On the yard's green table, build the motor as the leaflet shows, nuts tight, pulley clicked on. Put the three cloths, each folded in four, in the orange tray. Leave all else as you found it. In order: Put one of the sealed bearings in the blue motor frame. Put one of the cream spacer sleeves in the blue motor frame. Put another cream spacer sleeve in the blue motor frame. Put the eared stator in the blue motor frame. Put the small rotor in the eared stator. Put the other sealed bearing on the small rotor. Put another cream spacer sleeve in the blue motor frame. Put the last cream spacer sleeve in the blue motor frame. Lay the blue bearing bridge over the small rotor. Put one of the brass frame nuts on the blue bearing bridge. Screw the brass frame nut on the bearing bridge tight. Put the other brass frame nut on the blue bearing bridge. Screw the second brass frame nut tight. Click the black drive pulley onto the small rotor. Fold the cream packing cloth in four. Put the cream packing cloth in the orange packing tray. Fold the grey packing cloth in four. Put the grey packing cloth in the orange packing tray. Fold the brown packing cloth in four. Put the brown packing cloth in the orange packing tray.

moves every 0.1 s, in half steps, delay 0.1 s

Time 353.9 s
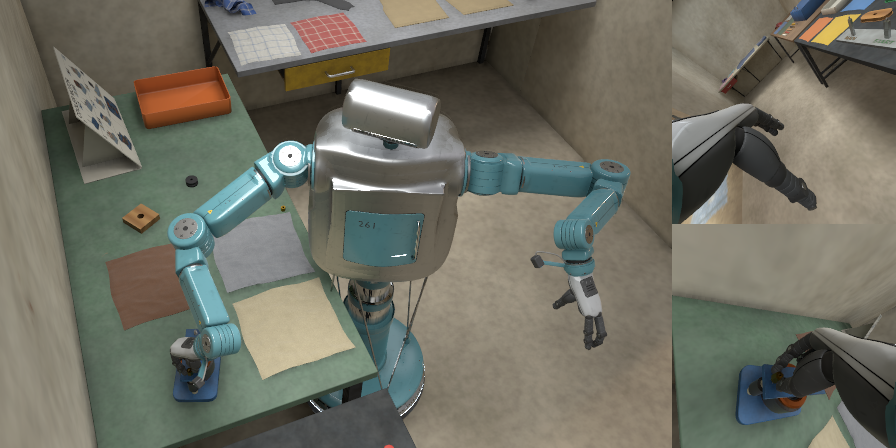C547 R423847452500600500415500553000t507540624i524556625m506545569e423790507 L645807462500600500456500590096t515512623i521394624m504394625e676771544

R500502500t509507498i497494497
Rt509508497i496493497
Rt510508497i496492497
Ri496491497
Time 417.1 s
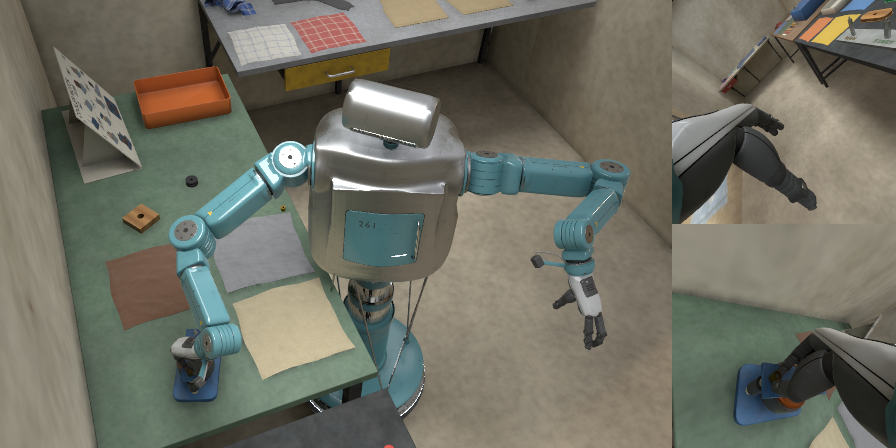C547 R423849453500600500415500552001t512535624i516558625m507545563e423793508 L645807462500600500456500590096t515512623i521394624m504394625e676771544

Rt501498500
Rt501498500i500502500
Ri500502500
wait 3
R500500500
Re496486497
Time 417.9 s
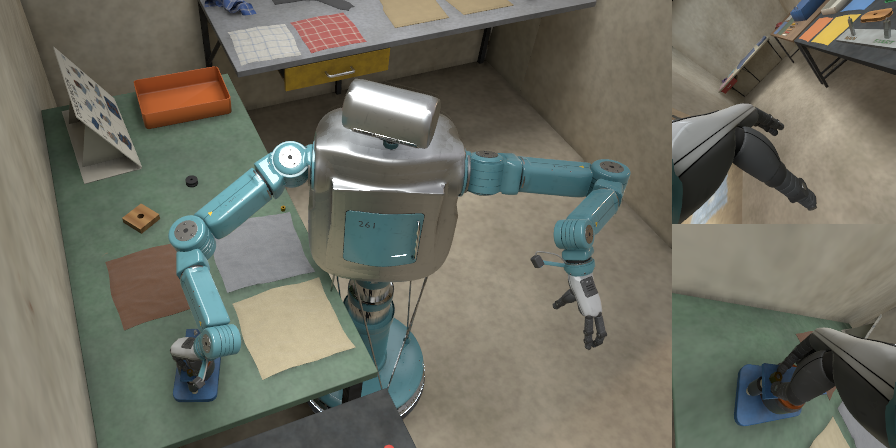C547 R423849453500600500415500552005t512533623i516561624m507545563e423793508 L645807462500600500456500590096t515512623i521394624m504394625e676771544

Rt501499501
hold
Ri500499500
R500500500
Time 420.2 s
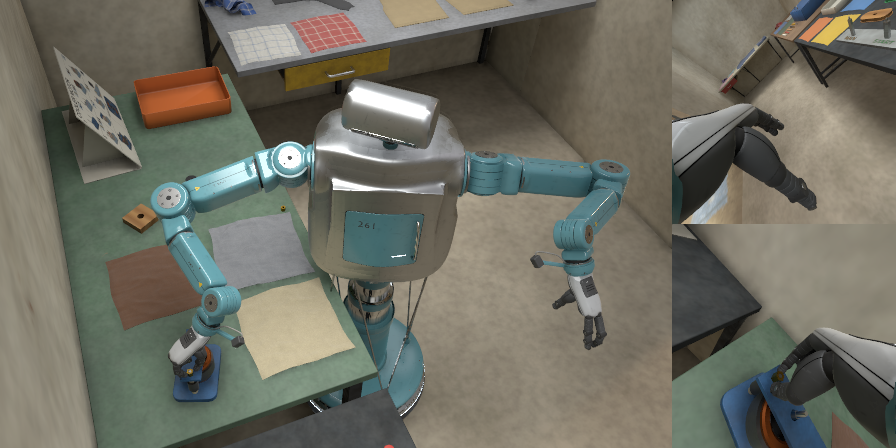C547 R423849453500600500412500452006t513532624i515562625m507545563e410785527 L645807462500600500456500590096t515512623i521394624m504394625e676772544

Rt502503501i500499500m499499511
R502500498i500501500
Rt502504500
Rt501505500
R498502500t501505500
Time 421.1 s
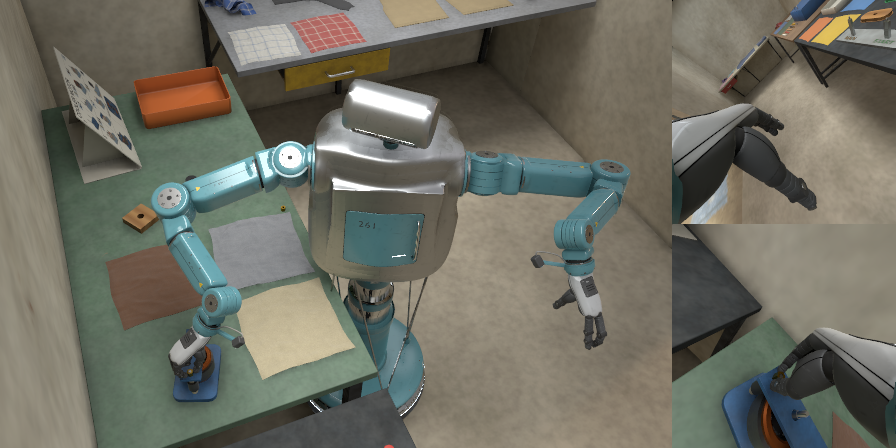C547 R424849452500600500412500452002t515536625i515563625m506543574e410785527 L645807462500600500456500590096t515512623i521394624m504394625e676772544

Rm500500497
R498504502m500500497
Rm500500497
Rm500500497
R500504502
Rm500500497
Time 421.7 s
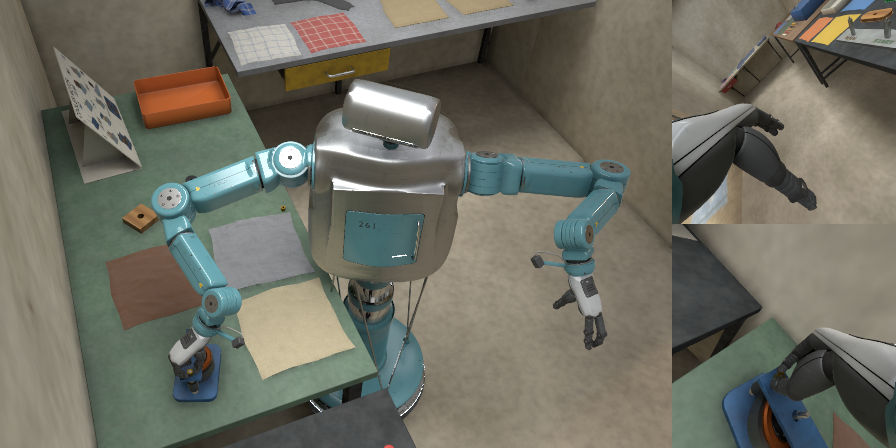C547 R424849452500600500412500452000t516537624i516561625m506544568e410785527 L645807462500600500456500590096t515512623i521394624m504394625e676772544

hold
Rm500500497
hold
hold
R498504502500512500500m500501499
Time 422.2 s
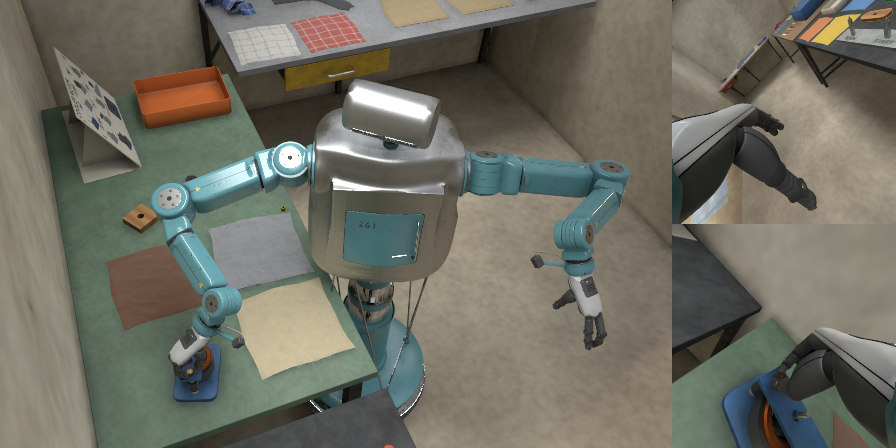C547 R424849452500600499412500452000t516537624i516561625m506544564e410785527 L645807462500600500456500590096t515512623i521394624m504394625e676772544

R498504502500538500500
R498504500502556500500
R498504500502564500500
R498504502502566500500
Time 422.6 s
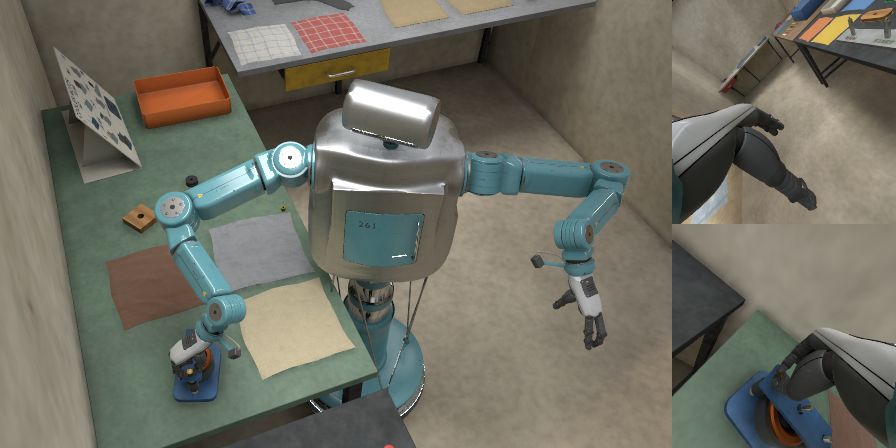C547 R424849452500600500402500478000t514538624i516561625m506545563e413787522 L645807462500600500456500590096t515512623i521394624m504394625e676772544

R497504504500566500500
R498504502500564500500
R498504502502564498500
R499506504502564498500t506512496
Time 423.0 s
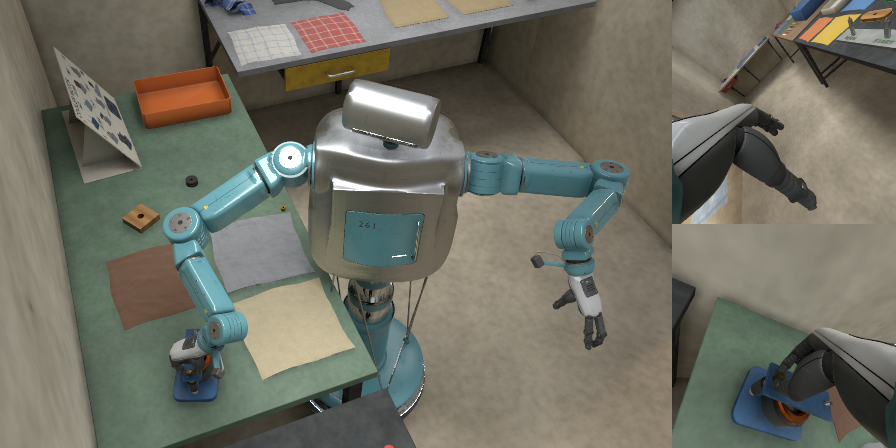C547 R423849452500600500405500530000t511537623i517560624m506545563e421792511 L645807462500600500456500590096t515512623i521394624m504394625e676772544

R499504504502564500500
R500504500502564500500
R498504500502562500500t509512496i500492497
R498504500502554500500
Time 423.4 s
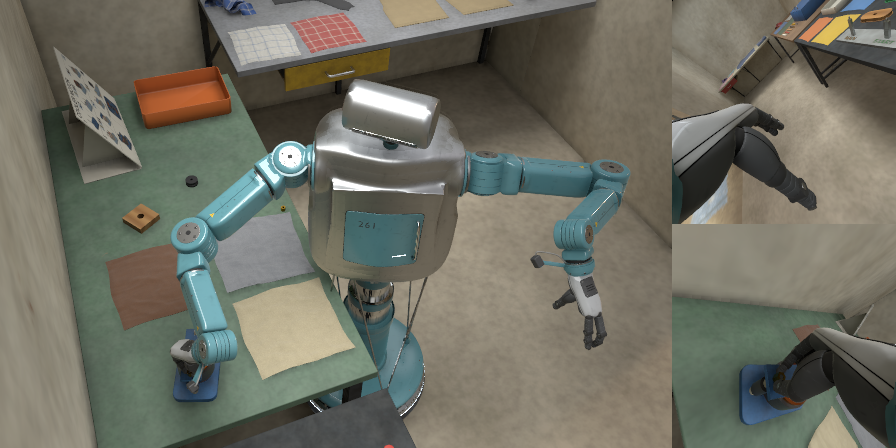C547 R423849451500600500424500565000t510537623i517560624m506545563e425792505 L645807462500600500456500590096t515512623i521394624m504394625e676772544

R500502502500532500500t512513497i500492498
R502502502500512500500
Rt504512496
hold
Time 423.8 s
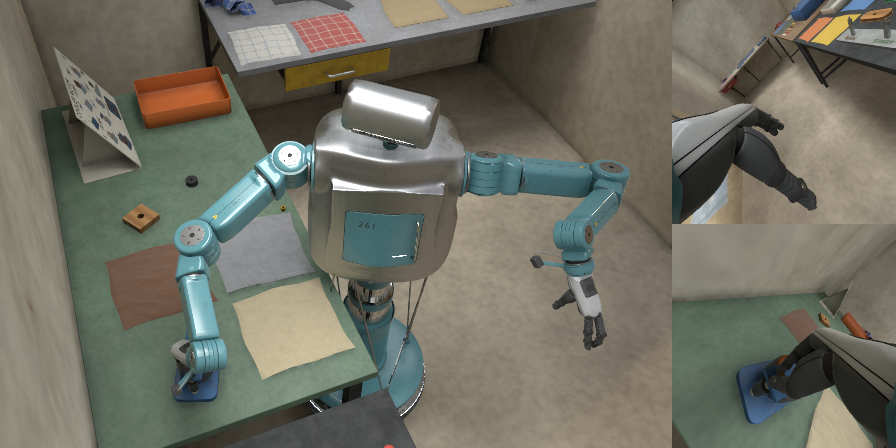C547 R422849451500600500438500578000t521541623i517558624m506545563e428789501 L645807462500600500456500590096t515512623i521394624m504394625e676772543

R502498500500500500500t497503499i500496499
Rt498497501i500500499
Rt498494502i500502500
Rt499494501i500503500
Rt499494501
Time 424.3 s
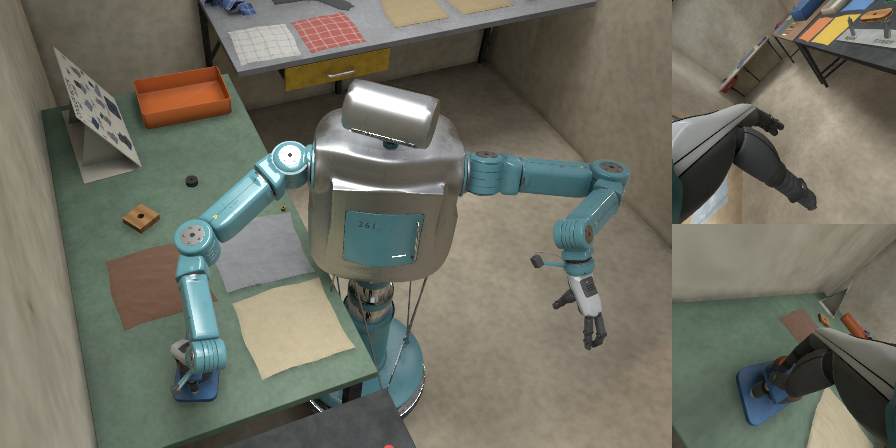C547 R422849451500600500438500578000t522541623i516559624m506545563e428789501 L645807462500600500456500590096t515512623i521394624m504394625e676772544

Ri500502500
hold
Rt499499500
hold
Rt499499500
hold
Rt499500500
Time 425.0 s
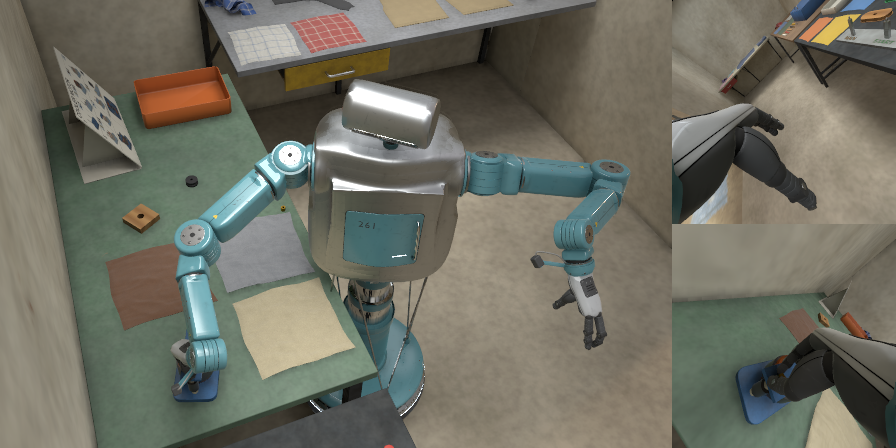C547 R422849451500600500438500578002t521537623i516562625m506545563e428789501 L645807462500600500456500590096t515512623i521394624m504394625e676772544

Rt500501500
hold
Ri500500501
hold
hold
Ri500499499
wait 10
Rt500501500
hold
hold
R500500500500516500500e506488491
R500500500500532500500i500500501
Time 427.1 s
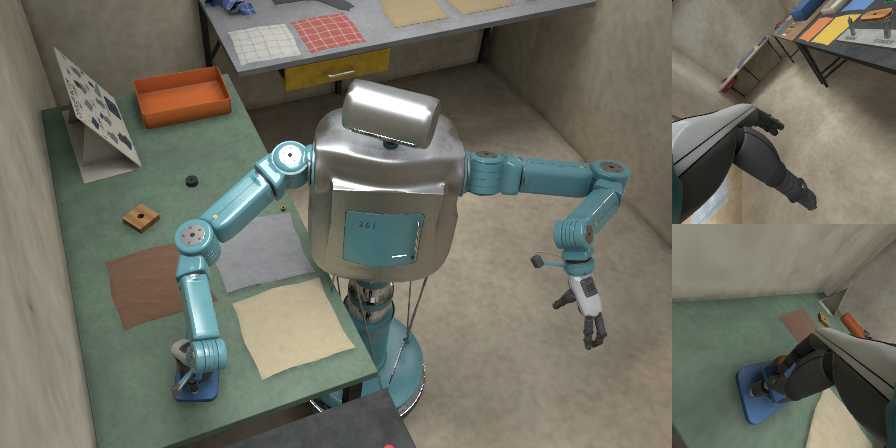C547 R422849451500600500441500581001t521537624i516562624m506545563e428788500 L645807462500600500456500590096t515512623i521394624m504394625e676772544

R500500498500538500500e517488480
R500502500500540500500
R500500500500540500500i500499499e517492482
R500500500500536500500
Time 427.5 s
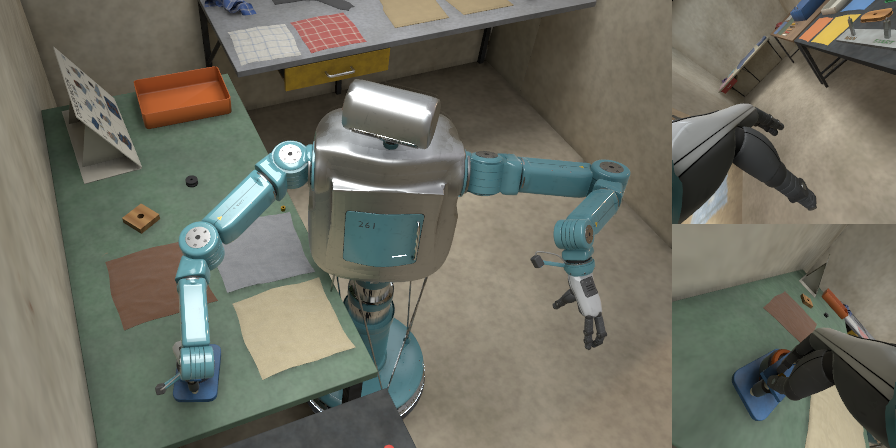C547 R422849451500600500467500594001t521537624i517562625m506545563e432786496 L645807462500600500456500590096t515512623i521394624m504394625e676772544

R500500498500522500500
hold
hold
Rt494499501i499504501m500499511
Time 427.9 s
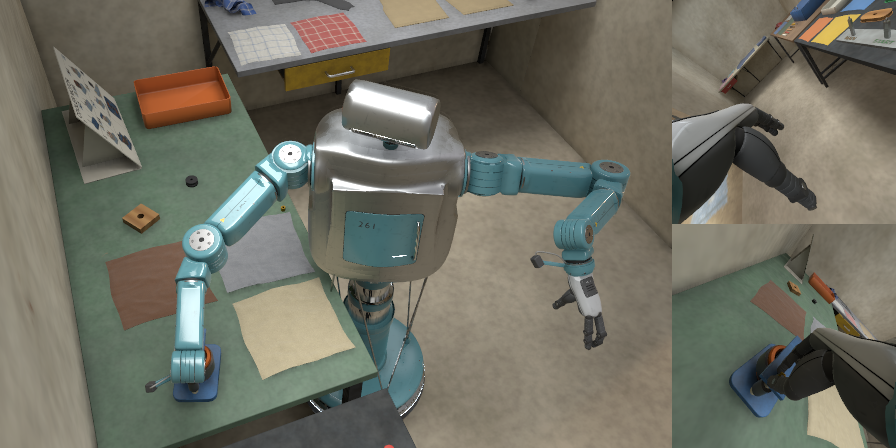C547 R422849451500600500477500597001t521537624i516562624m506545563e434786495 L645807462500600500456500590096t515512623i521394624m504394625e676772543

Rt494501501
Rt495502501
Rt498501499i499499500
R500502502t500506497i501494498m500500499
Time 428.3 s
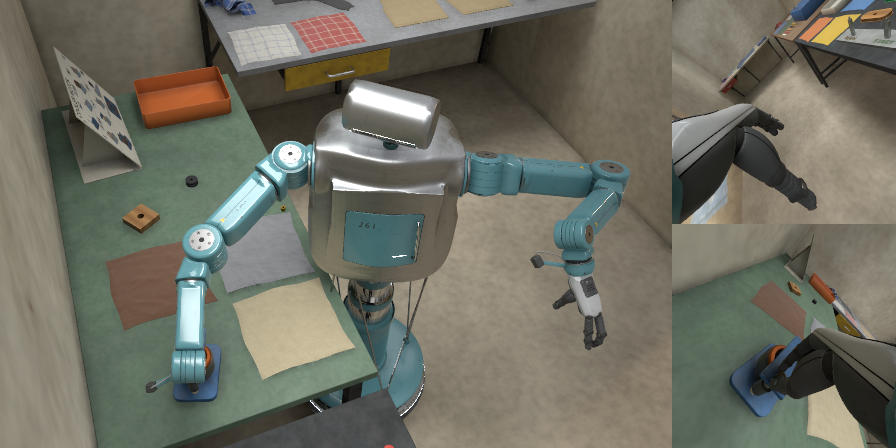C547 R422849451500600500476500597003t516537625i515566625m506544574e434786495 L645807462500600500456500590096t515512623i521394624m504394625e676772544

Rt500510496i501489497m500500497
Rt501512496i502489497
R500500500t500511496m500500497
R500502500m500500497
Rm500500497
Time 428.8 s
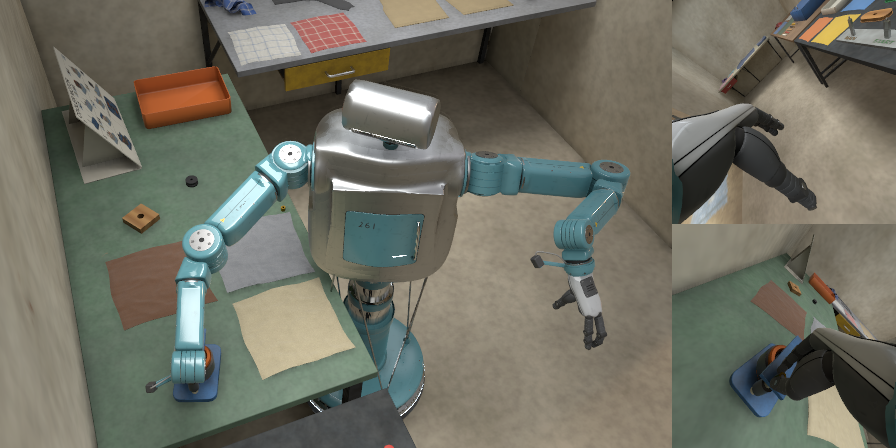C547 R422849451500600500476500597000t516538624i516561624m506544570e434786495 L645807462500600500456500590096t515512623i521394624m504394625e676772544

R500504500m500500497
Rm500500497
hold
Rm500500497
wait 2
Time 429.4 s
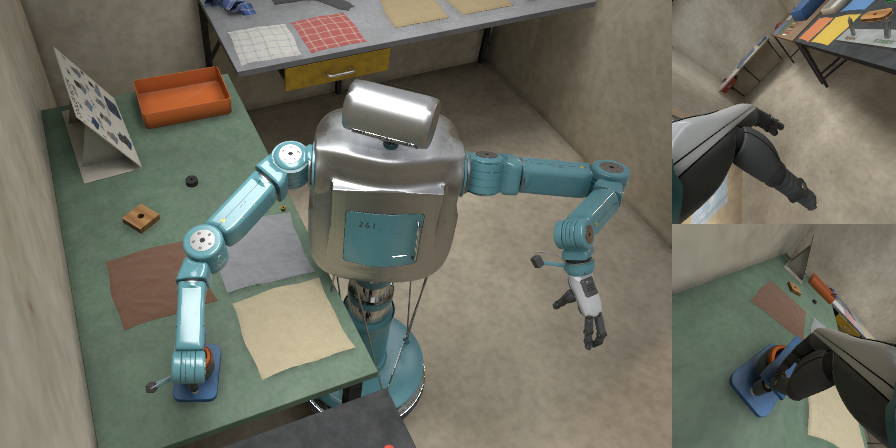C547 R422849451500600500476499597000t516538624i516561624m507544564e434786495 L645807462500600500456500590096t515512623i521394624m504394625e676772544

Rm500501498
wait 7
R500502500500502500500
R500502500500504500500
hold
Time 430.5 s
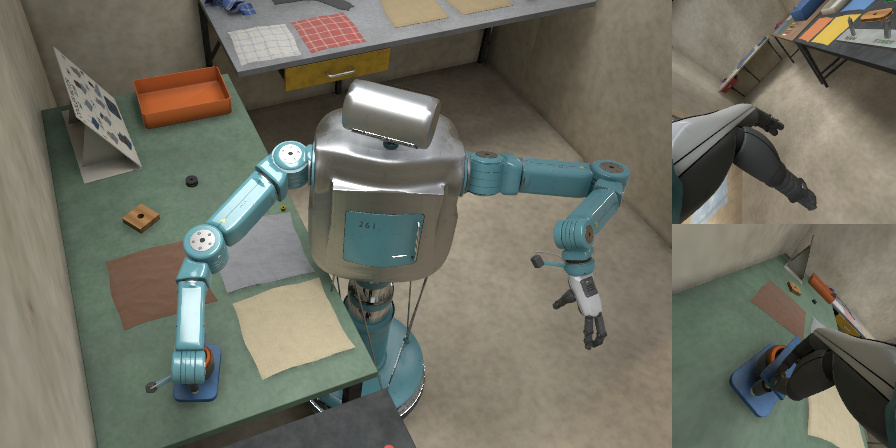C547 R422849451499600501477499597000t516538624i516561624m507545563e434786495 L645807462500600500456500590096t515512623i521394624m504394625e676772544

hold
R500500500t500508497i500494498
Rt500503499i500498499
Rt500499500i500501500
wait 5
Rt500501500
hold
hold
Rt500502499i500499500
hold
hold
Ri501499500
hold
hold
Ri500498500
Rt500502500
hold
Ri500499499
hold
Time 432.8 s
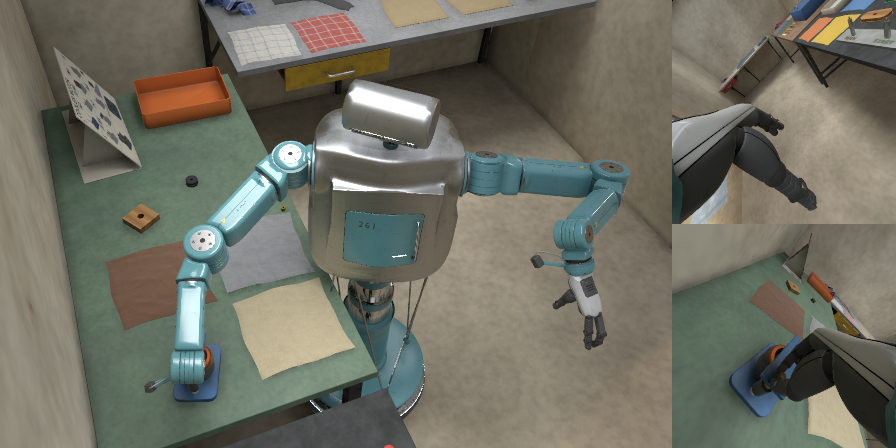C547 R422849451500600500478499598002t516537624i517563624m507545563e434786495 L645807462500600500456500590096t515512623i521394624m504394625e676772544

hold
Rt500502499i500498499
hold
hold
Ri500498500
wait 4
Re501488496
Re501480494
Re501476494
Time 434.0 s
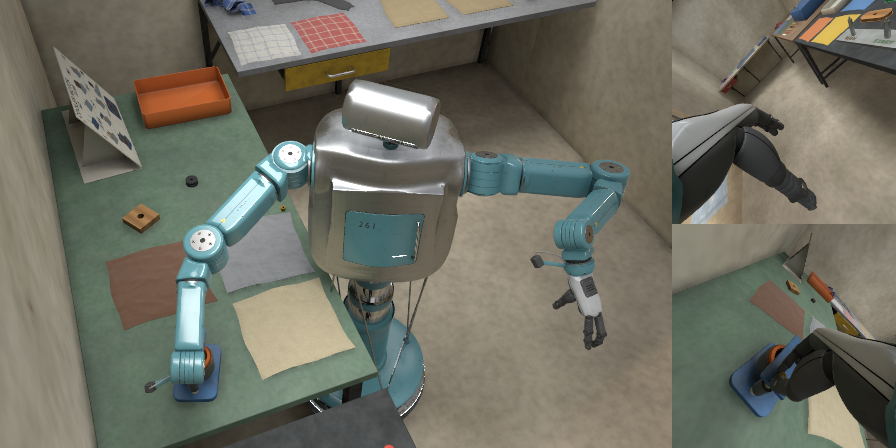C547 R422849451500600501478499598001t516537624i516562624m507545563e434786495 L645807462500600500456500590096t515512623i521394624m504394625e676772544

Rt499503499e501478494
Re503478492
Re506476491
Re505478493
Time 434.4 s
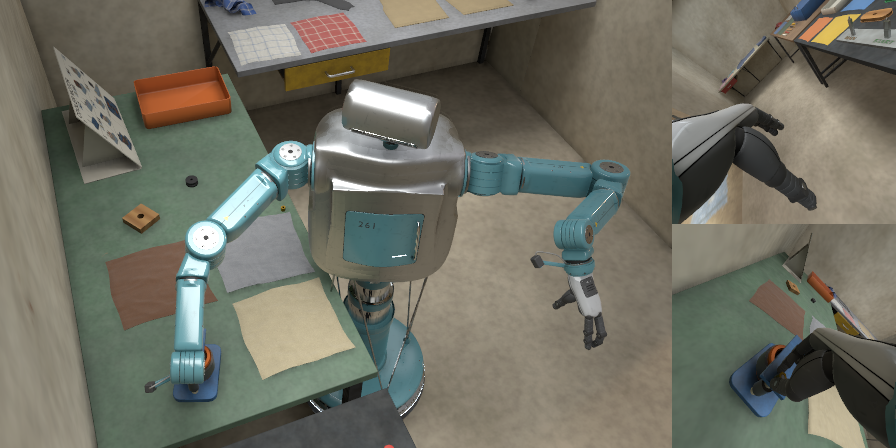C547 R422849451499600501478499598001t516537623i516562624m507545563e435781493 L645807462500600500456500590096t515512623i521394624m504394625e676772544

R500500500500512500500
R502502502502526500500e521490483
R502502502502536500500e536480475
R500500500500538500500t500503500e539488474
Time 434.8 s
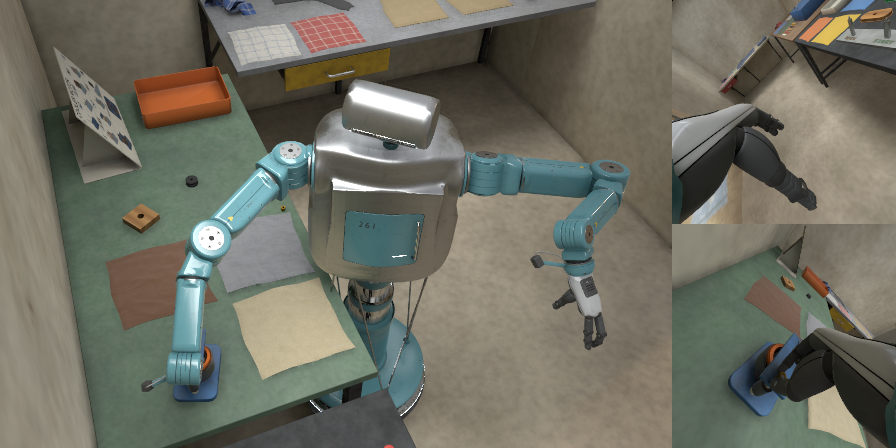C547 R422849451499600501487499599001t516537623i517562624m507545563e437777491 L645807462500600500456500590096t515512623i521394624m504394625e676772543

R498500498500540500500e538512480
R497500495500540500500
R499502494500528498500t501503499i500499500
R502502498500512498500
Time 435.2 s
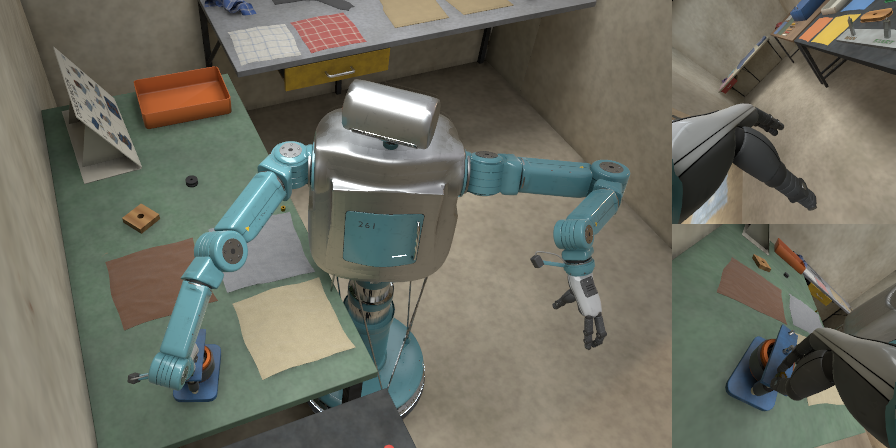C547 R422849451499600502516499599000t516539624i516563625m507545563e445780486 L645807462500600500456500590096t515512623i521394624m504394625e676772543

Rt501500500i500497499
Rt500498500
R502502498t499496501i499501500m500499503
R502502498498500500500t499501501i499503500m500499512
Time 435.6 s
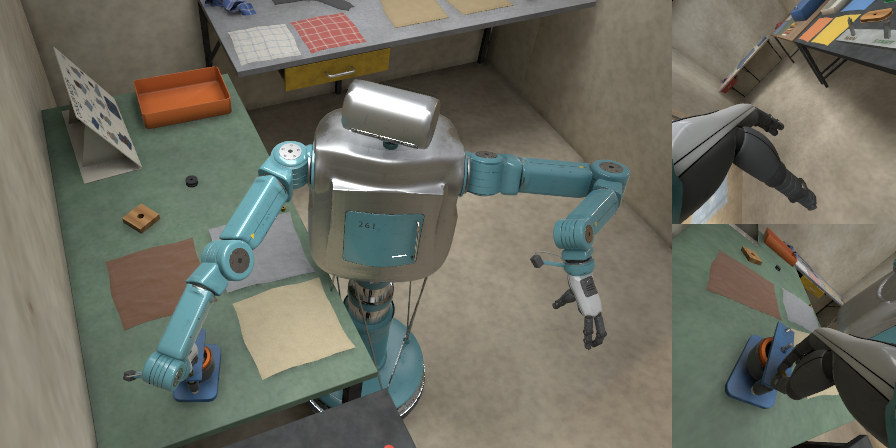C547 R422849451500600502521498598000t516539623i516564625m507545563e448785486 L645806462500600500456500590096t515512623i521394624m504394625e676772543

R500502498t499501501i499503501
R500504500t499502501
Rt499504500i499502500
Rt500500499i499500500
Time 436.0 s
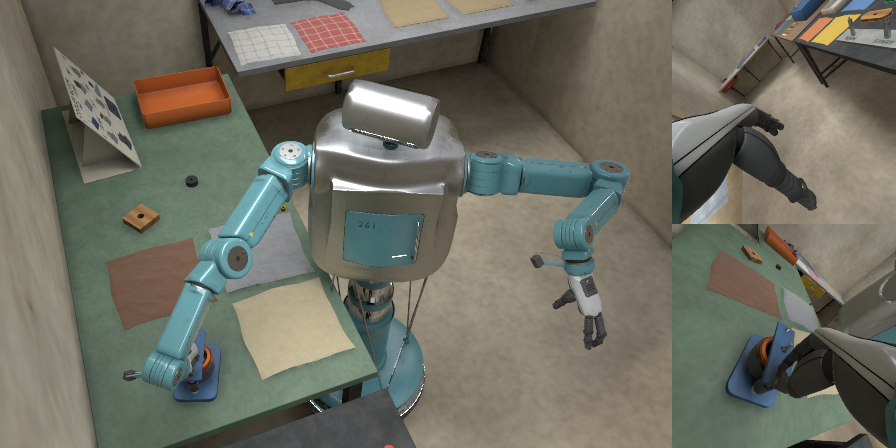C547 R422849451500600501521499598000t515539625i516566625m507544574e447783486 L645807462500600500456500590096t515512623i521394624m504394625e676772544

Rt501505498i500496499m500500499
Rt501509496i501491498m500500497
Rt502513495i502488497
R500502500m500500497
Rm500500497
R500504502m500500497
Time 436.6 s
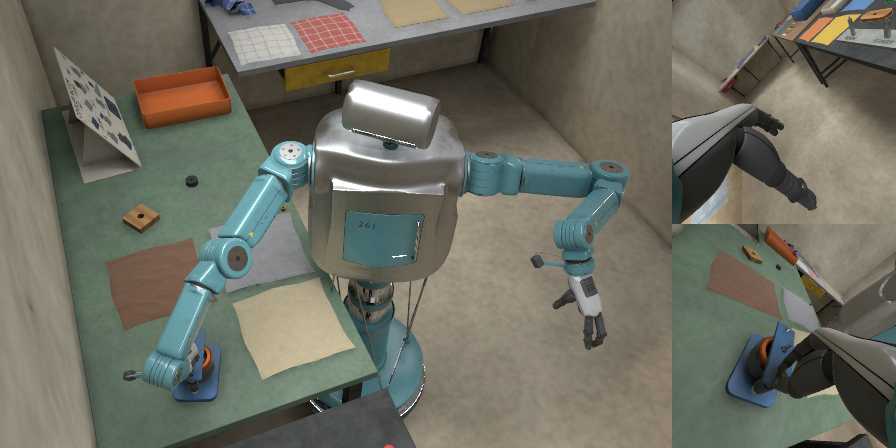C547 R422849451500600501521499598000t515540624i516564625m507544570e446783486 L645807462500600500456500590096t515512623i521394624m504394625e676772544

Rm500500497
hold
R500504500m500500497
hold
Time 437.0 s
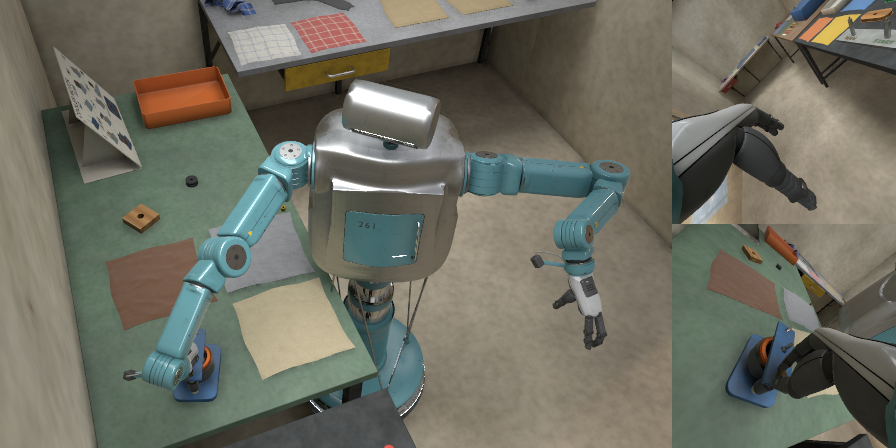C547 R422849451500600501521499598000t515539624i516564625m507544568e446782486 L645807462500600500456500590096t515512623i521394624m504394625e676772544

Rm500500497
hold
Rm500501498
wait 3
R500502500500502500500
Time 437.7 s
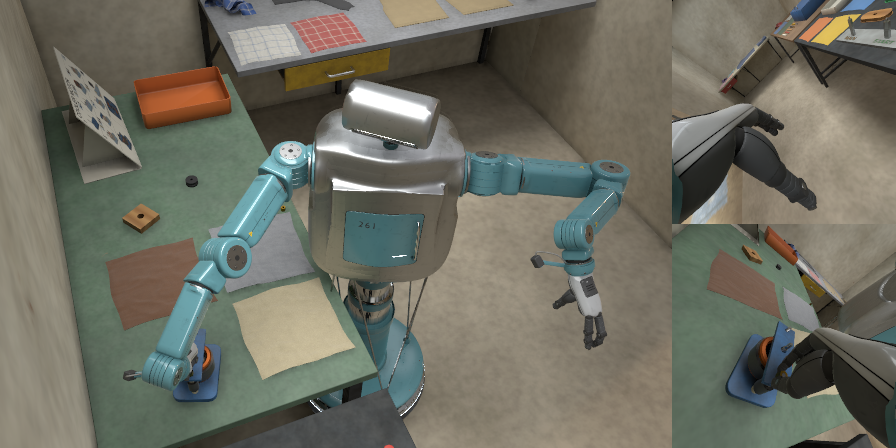C547 R422849451500600501521499598000t515539624i516564625m507545564e446783486 L645807462500600500456500590096t515512623i521394624m504394625e676772543

R500504500500504500500
hold
hold
Rt502512496i501491497m500500499
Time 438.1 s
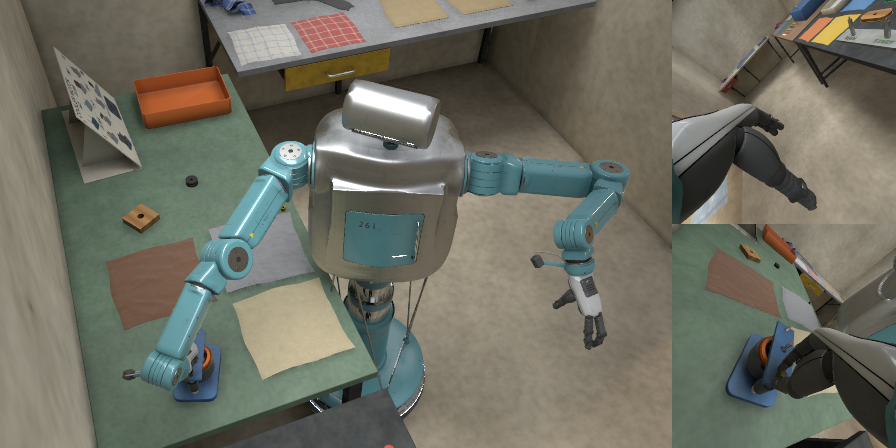C547 R422849451500600501523499597000t515540624i516564625m507545563e447784486 L645807462500600500456500590096t515512623i521394624m504394625e676772543

Rt501506498i500495499
Rt500499500i500500501m500500501
Ri500501500m500500501
R500504500t500499500
Rt500499500
hold
R500500500t500499500i500501500
R501496492498498500500t500492500i500508500m500500501e515514496
R501492494t500487501i499510501m500499505e538536490
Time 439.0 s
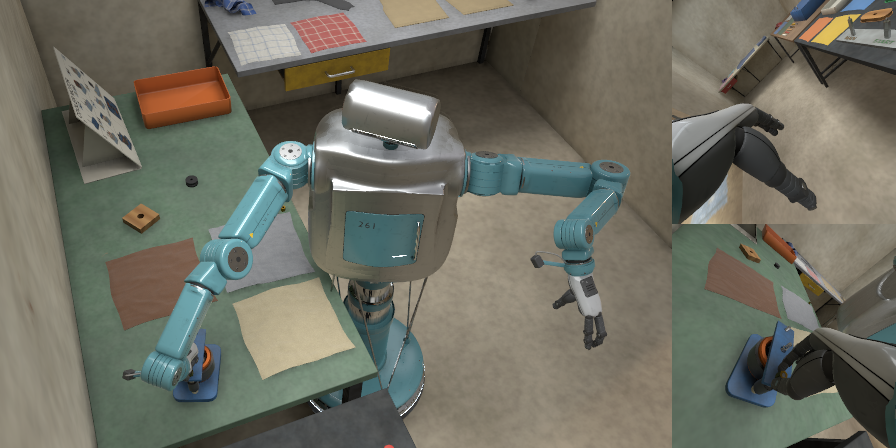C547 R422849450500600500523500597005t514537624i517568625m507545564e448785486 L645807462500600500456500590096t515512623i521394624m504394625e676772543

R503496505502500500500t501488500i499510500m500500506e540536490
R500500510504504501500i499507500m500500506e519518497
Ri499500500m499500505e504504501
Ri499495500m499499504
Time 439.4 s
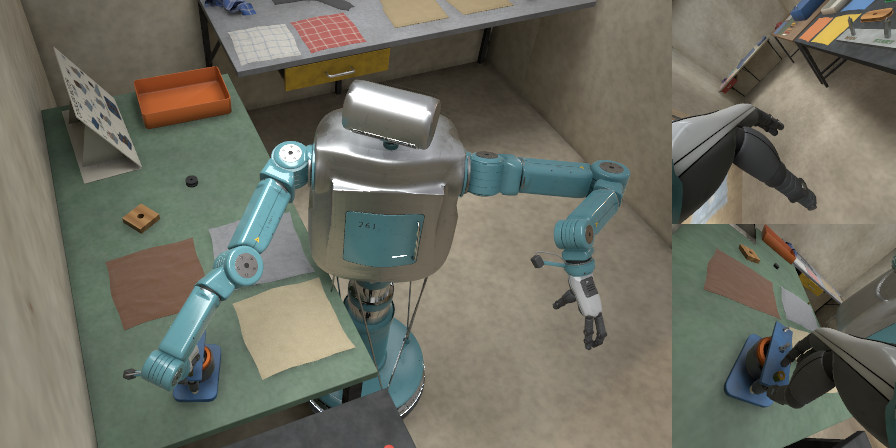C547 R422848451500600501523499597021t515525624i516578625m507544570e453790485 L645807462500600500456500590096t515512623i521394624m504394625e676772543

Ri500493500
Ri500494500m500500502
hold
Ri500497500 L500498500
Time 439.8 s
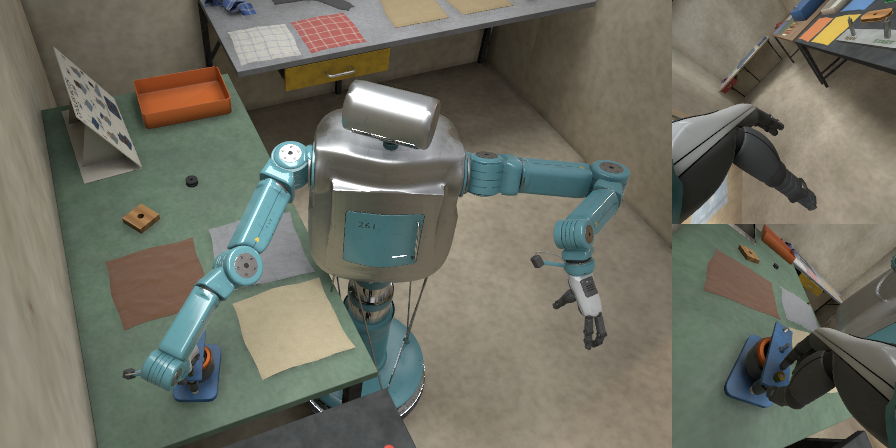C547 R422848451500600501523499597017t515525624i515571625m506544574e453790485 L645807462500600500456500590096t515512623i521394624m504394625e676772543

R500490502e498478502 L500488500e500484502
R501472504e485450508 L500472502e499462504
R501454504498500500500e484438514 L500458502e499448504
R499444504496500501500e494442509 L500452502e500448502
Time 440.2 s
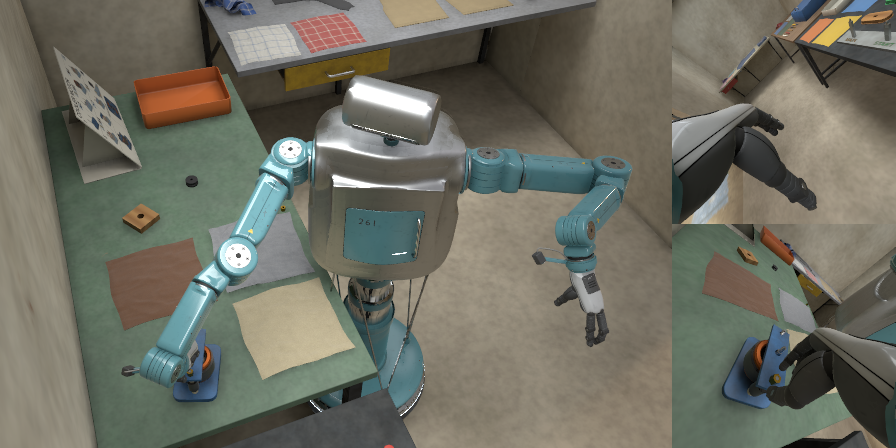C547 R422842451500600501523499597017t515525624i515570625m506544574e450781486 L645801462500600500456500590096t515512623i521394624m504394625e676765544

R502446502e499448508 L500458500e500452502
R502458500498500500500e497456508 L500468498e500460502
R500478500e497476506 L500486498e500476500
Re500492502 Le500492500
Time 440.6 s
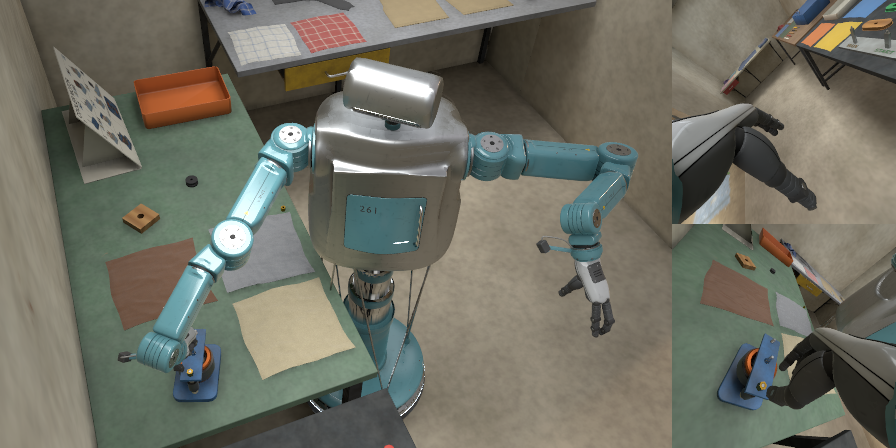C547 R422833452500600499524501597017t515525624i515570625m506544574e450773488 L645794462500600500456500590096t515512623i521394624m504394625e676757544

hold
hold
hold
hold
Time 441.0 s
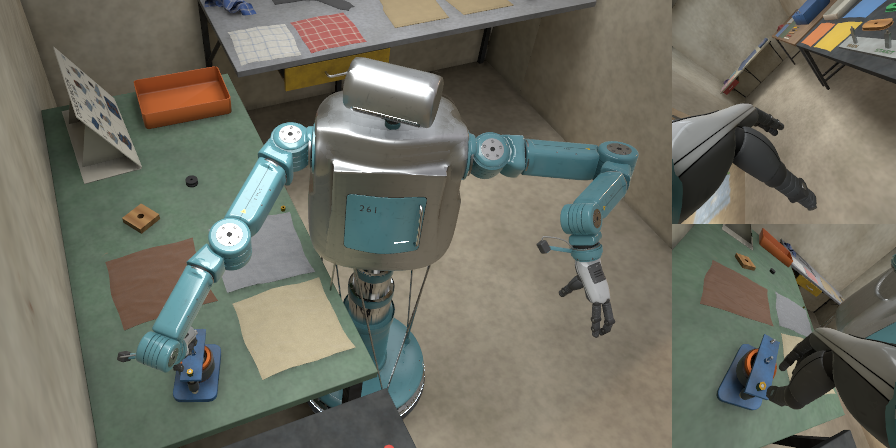C547 R422833451500600499524501597017t515525624i515570625m506544574e450773488 L645794462500600500456500590096t515512623i521394624m504394625e676757544

hold
hold
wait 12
Re491500505
hold
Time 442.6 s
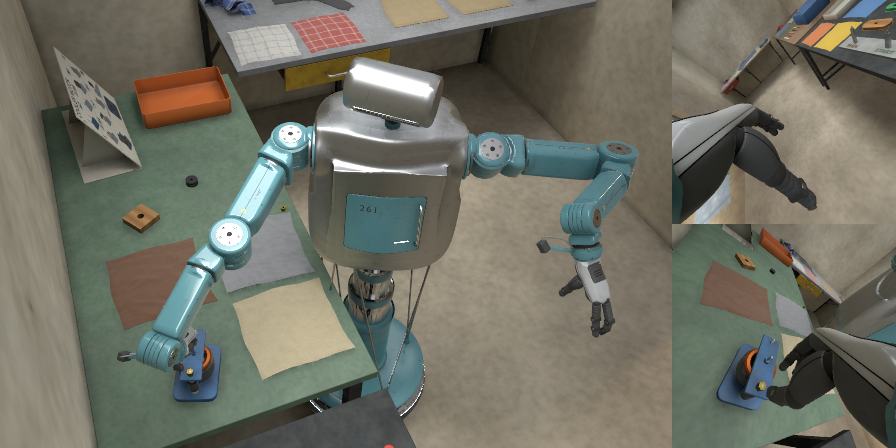C547 R422833451500600499523501597017t515525624i515570625m506544574e450772488 L645794462500600500456500590096t515512623i521394624m504394625e676757544

Re491494503
R500498498500492500500e485476504
R500500500500482500500e472458508
R497502506502472500500
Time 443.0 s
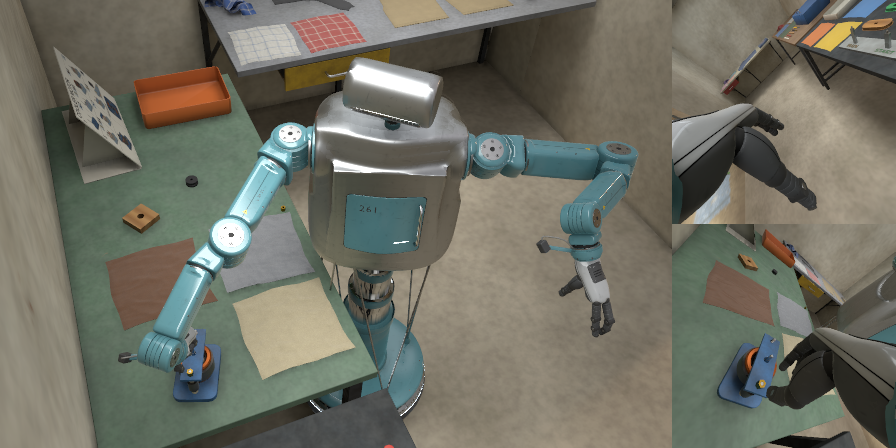C547 R423833449500600498518502598017t515525624i515570625m506544574e448770488 L645794462500600500456500590096t515512623i521394624m504394625e676757544

R492506515504464501500
R492504515502456500500e461448516
R497500504500446500500e464462521
R500500498500434500500e466472523
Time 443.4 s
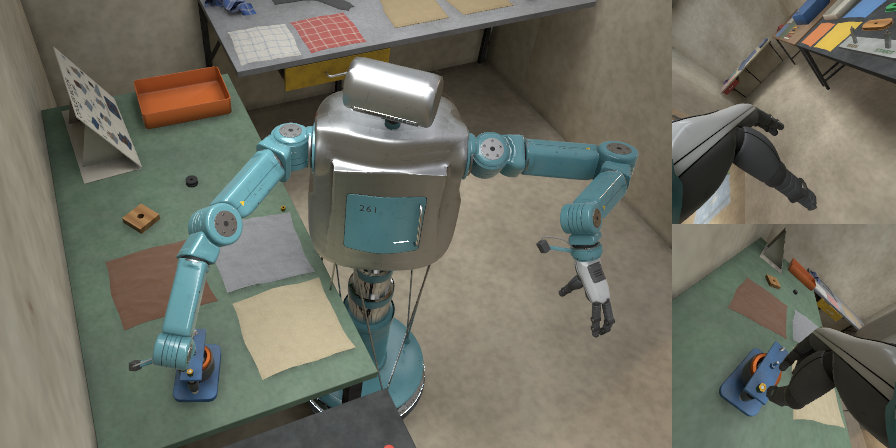C547 R422833452500600499491501600017t515525624i515570625m506544574e442761490 L645794462500600500456500590096t515512623i521394624m504394625e676757544

R500500498500426500500e464476525
R500498500500422500500e458478532
R500498500500418502500
R502500500500416502500e455490539
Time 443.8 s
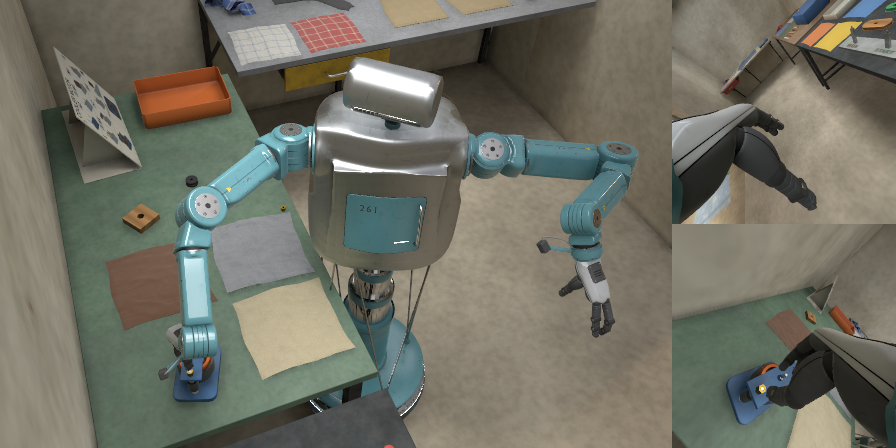C547 R422833451500600499440501580017t515525624i515570625m506544574e434756496 L645794462500600500456500590096t515512623i521394624m504394625e676757544

R502500500500424502500
R500500500500454500500e471506528
R500500500500484500500
R500502500
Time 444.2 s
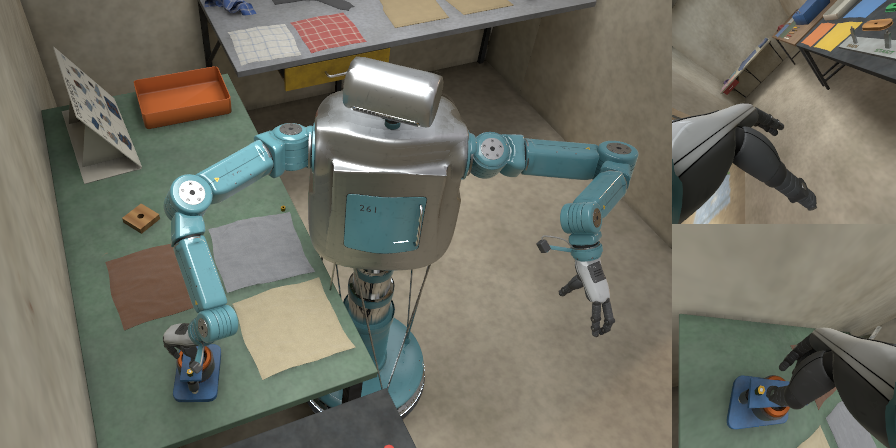C547 R422833451500600499412501547017t515525624i515570625m506544574e426755503 L645794462500600500456500590096t515512623i521394624m504394625e676757544

hold
R500500500500500500500t500499500i500501500
R500502502500496500500
R500502500500492500500
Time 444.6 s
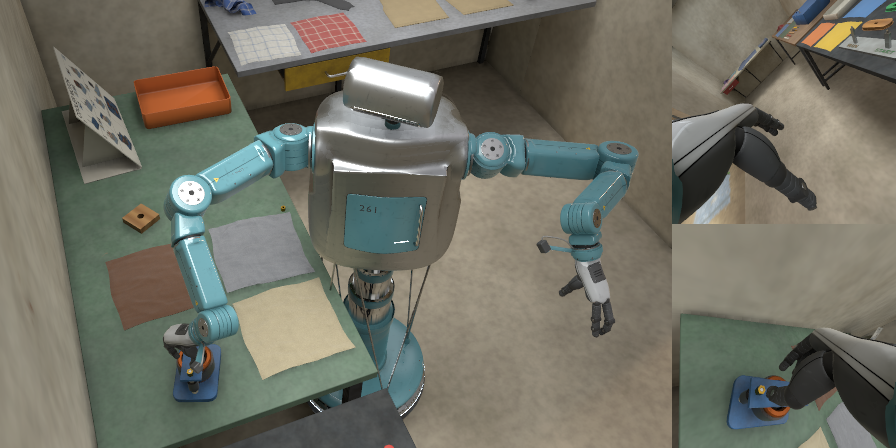C547 R422833451500600499411500546018t515524624i515570625m506544574e426755503 L645794462500600500456500590096t515512623i521394624m504394625e676757544

R502502500500488500500
R502502502500484500500
R500504502500478500500
R502504502500474500500e483508520
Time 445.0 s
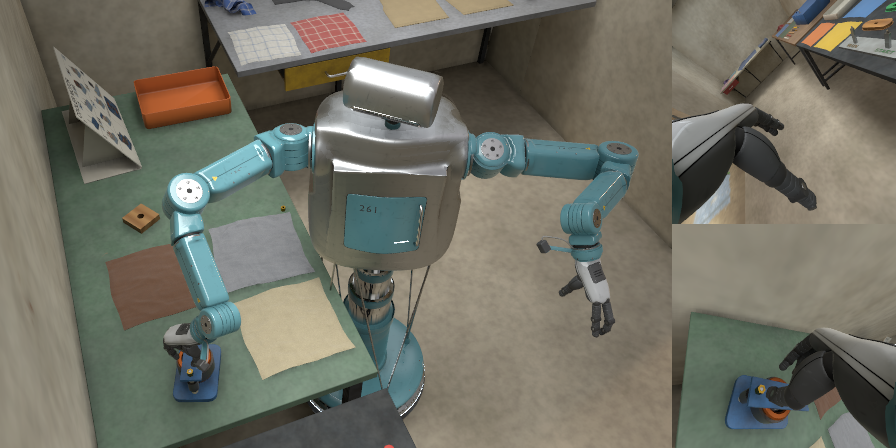C547 R422834452500600499406500534018t515524624i515571625m506544574e424755505 L645794462500600500456500590096t515512623i521394624m504394625e676757544

R504504501500470500500
R502506502500466500500
R502506502500464500500
R502506502500466500500
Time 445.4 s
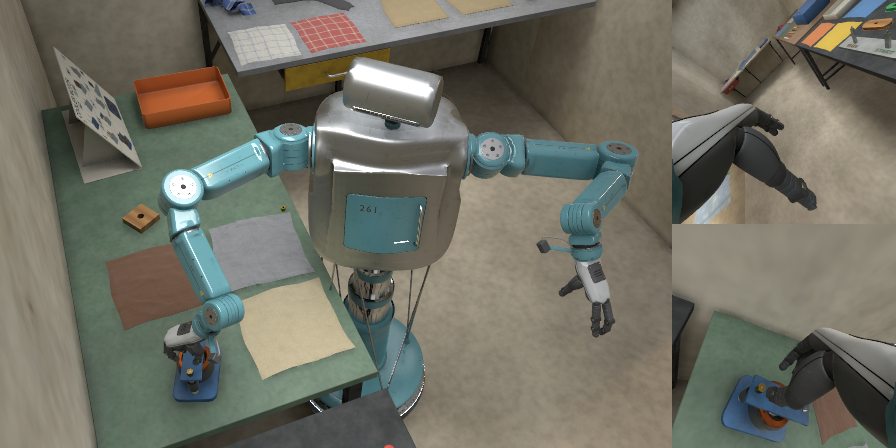C547 R423835452500600499401500514018t515524624i515571625m506544574e421756508 L645794462500600500456500590096t515512623i521394624m504394625e676757544

R502506502500466500500e482514523
R500506500500464500500
R500508500500464500500
R502506500500466500500
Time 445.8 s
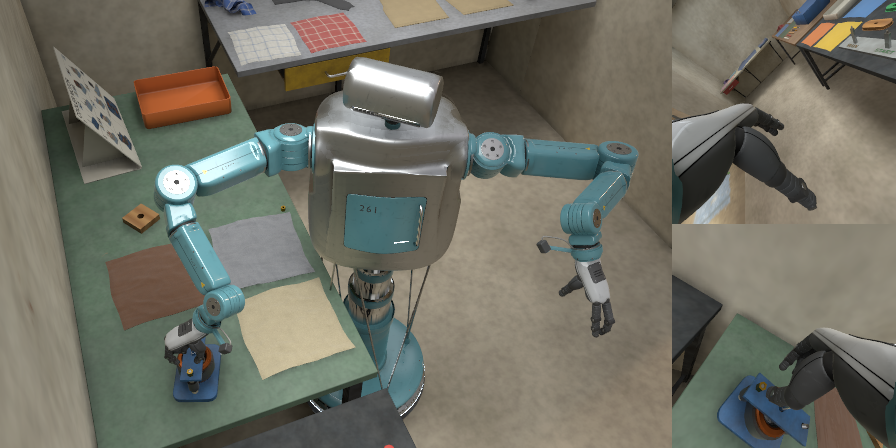C547 R423836452500600499401500488018t515524624i515571625m506544574e417757514 L645794462500600500456500590096t515512623i521394624m504394625e676757544

R502506500500466500500
R500506500500464500500
R500508502500464500500
R500508502500466500500
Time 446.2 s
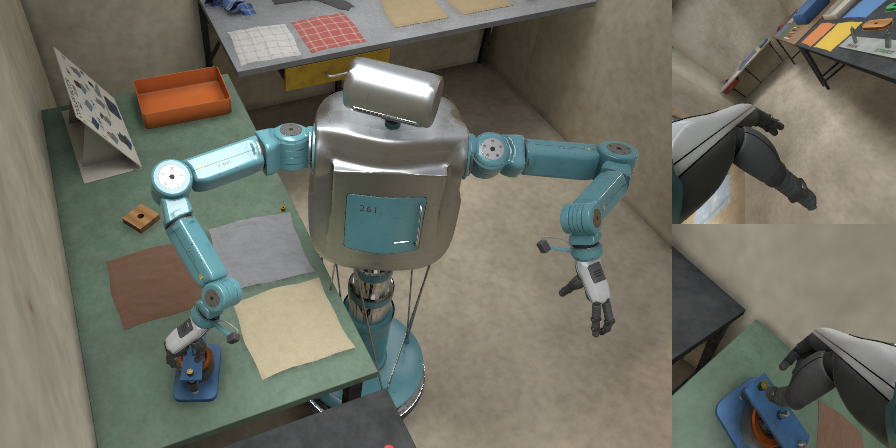C547 R423838452500600500409500460018t515524624i515571625m506544574e413758521 L645794462500600500456500590096t515512623i521394624m504394625e676757544

R500506500500466500500
R500506500500464500500
R500506500500464500500
R500506500500466500500
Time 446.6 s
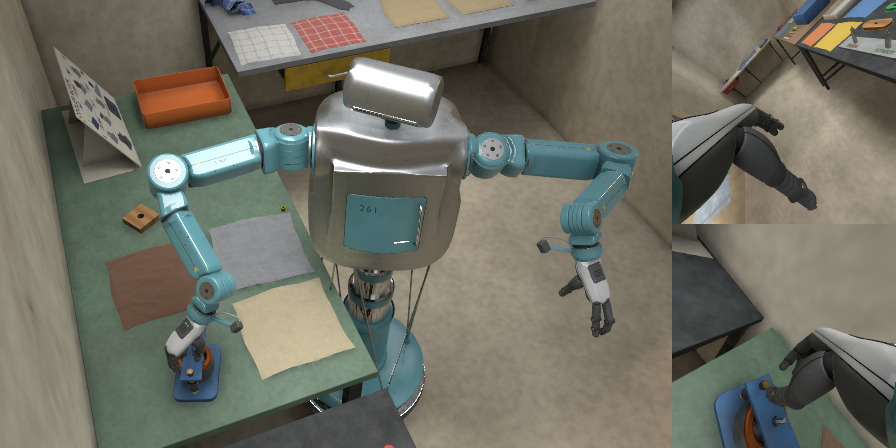C547 R423839452500600500420500440018t515524624i515571625m506544574e411759525 L645794462500600500456500590096t515512623i521394624m504394625e676757544

R500506500500466500500
R500508500500466500500
R500508500500472500500
R498508500500480500500
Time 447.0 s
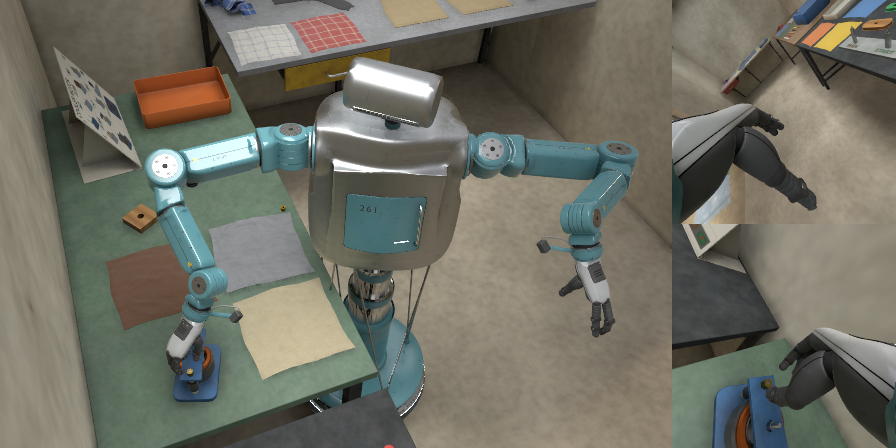C547 R423841452500600500439500421018t515524624i515571625m506544574e409760531 L645794462500600500456500590096t515512623i521394624m504394625e676757544

R500506500
R500504500
R500504500500500498500
R500504500
